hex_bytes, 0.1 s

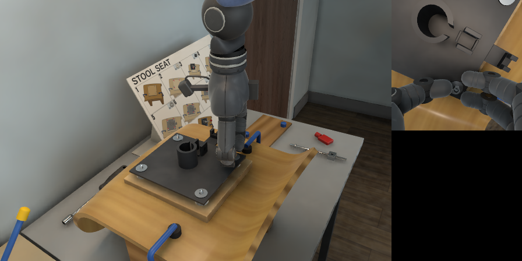R 41 392 521, 1 100 1, 19 -1 98, 11, tips 0 -18 159, 15 15 160, -15 17 160. Base. Camera 625, -4 54 84, 100 7 0

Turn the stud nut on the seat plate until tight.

8017EE80180B8195CEEDC800800800800800800800800800800800800
